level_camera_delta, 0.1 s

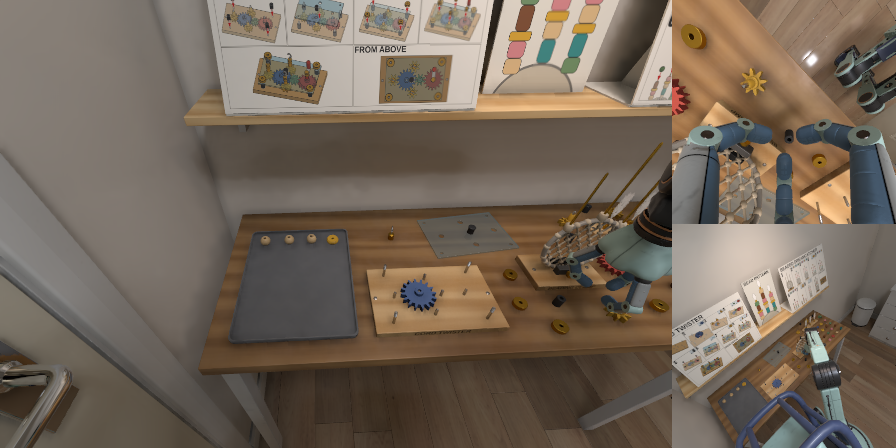R 481 445 310, 5 100 1, -96 5 -28, 30, tips 0 -23 133, 20 12 133, -20 12 133. Base. Head -3 42. Camera 518, 0 67 74, 100 0 0

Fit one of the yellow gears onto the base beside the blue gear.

R551504495499500503500t500500500i500500500m500500500
